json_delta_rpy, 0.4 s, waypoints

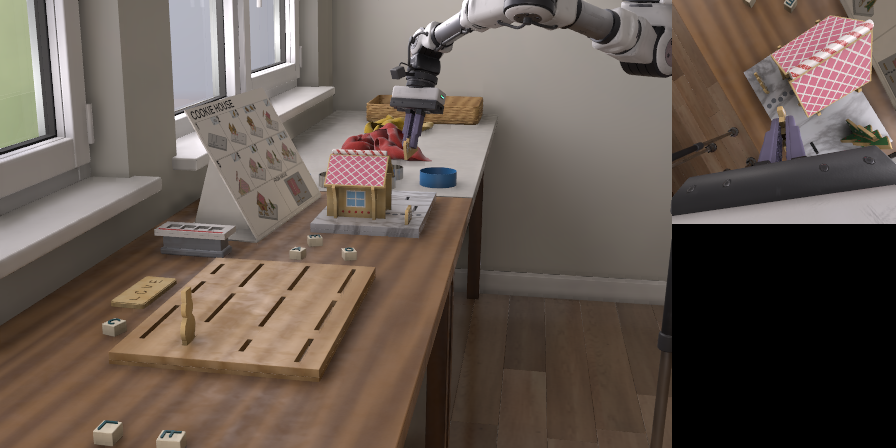R 735 43 170, 12 36 -92, 94 -33 0, 7. Base. Camera 497 1990 511, 20 -95 -26, -98 -20 0

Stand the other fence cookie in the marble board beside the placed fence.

{"arm": {"position": {"x": -15.2, "y": -4.0, "z": -72.9}, "rotation": {"roll": 5.6, "pitch": -1.9, "yaw": 17.2}, "grip": 0.07}, "base": {"forward": 0.1, "left": 0.2, "turn_left": 0.0}}
